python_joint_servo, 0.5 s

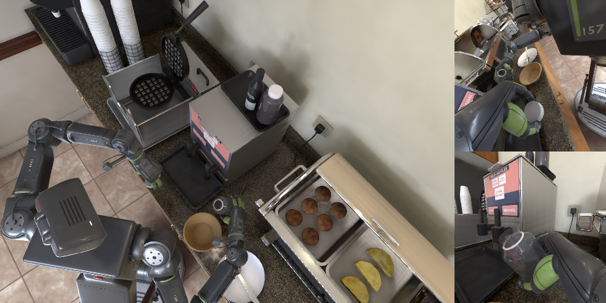R joints -48 20 63 129 107 -48 -14, 274 -421 114, 60 50 -63, 80 -37 47, 57, tips 14 10 124, 21 80 125, 4 84 125, -13 85 121, -28 82 109. L joints 96 13 -82 104 -65 65 150, 296 -107 190, 1 0 -100, 50 87 1, 40, tips 15 -18 125, 24 -74 126, 7 -73 125, -10 -41 58, -22 -41 52. Torso joints 466. Camera -59 -375 1285, 45 -1 -90, 15 -98 9
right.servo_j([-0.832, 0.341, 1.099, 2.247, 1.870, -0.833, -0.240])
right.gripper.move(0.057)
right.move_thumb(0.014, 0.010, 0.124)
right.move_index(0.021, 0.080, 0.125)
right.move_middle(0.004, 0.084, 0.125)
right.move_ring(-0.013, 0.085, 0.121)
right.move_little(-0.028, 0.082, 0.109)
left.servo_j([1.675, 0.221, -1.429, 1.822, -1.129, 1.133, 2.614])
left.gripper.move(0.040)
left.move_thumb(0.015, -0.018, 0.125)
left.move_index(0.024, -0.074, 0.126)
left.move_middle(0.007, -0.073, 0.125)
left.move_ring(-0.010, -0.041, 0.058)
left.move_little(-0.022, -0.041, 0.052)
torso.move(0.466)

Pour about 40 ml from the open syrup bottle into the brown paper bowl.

right.servo_j([-0.749, 0.339, 1.189, 2.180, 2.062, -1.141, -0.749])
right.gripper.move(0.042)
right.move_thumb(0.015, 0.053, 0.112)
right.move_index(0.021, 0.057, 0.120)
right.move_middle(0.004, 0.072, 0.123)
right.move_ring(-0.012, 0.078, 0.121)
right.move_little(-0.027, 0.080, 0.110)
left.servo_j([1.785, 0.415, -1.351, 1.870, -1.042, 1.204, 2.734])
left.gripper.move(0.025)
left.move_thumb(0.015, -0.025, 0.124)
left.move_index(0.023, -0.070, 0.125)
left.move_middle(0.007, -0.070, 0.124)
left.move_ring(-0.011, -0.042, 0.058)
left.move_little(-0.021, -0.041, 0.052)
